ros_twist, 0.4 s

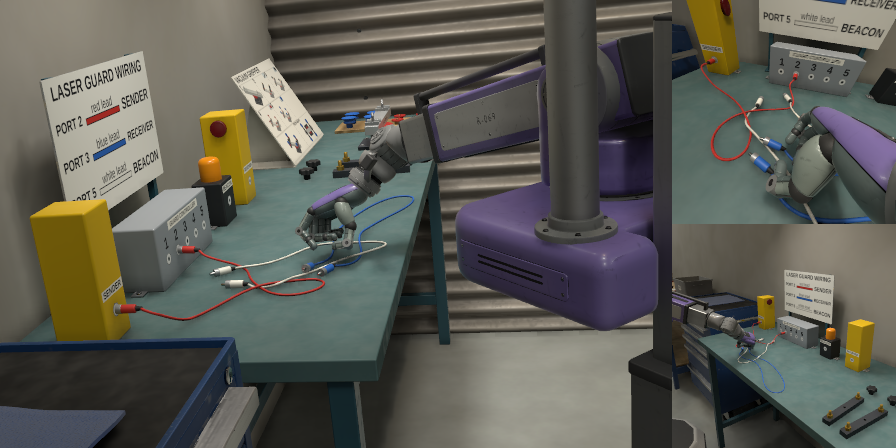R 597 139 31, -32 39 -86, 77 64 0, 11, tips 17 26 104, 17 70 106, 6 36 86, -9 32 78, -18 32 70. Base. Camera -683 840 527, 83 -47 -29, -52 -85 -11

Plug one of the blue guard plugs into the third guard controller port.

twist: {linear: {x: -0.010, y: -0.040, z: 0.000}, angular: {x: 0.01, y: 0.00, z: -0.25}}
gripper: {position: 0.012}
thumb: {thumb_x: 0.000, thumb_y: 0.000, thumb_z: 0.000}
index: {index_x: 0.000, index_y: 0.000, index_z: 0.000}
middle: {middle_x: 0.000, middle_y: 0.000, middle_z: 0.000}
ring: {ring_x: 0.000, ring_y: 0.000, ring_z: 0.000}
little: {little_x: 0.000, little_y: 0.000, little_z: 0.000}
cmd_vel: {linear: {x: 0.000, y: 0.000}, angular: {z: 0.000}}
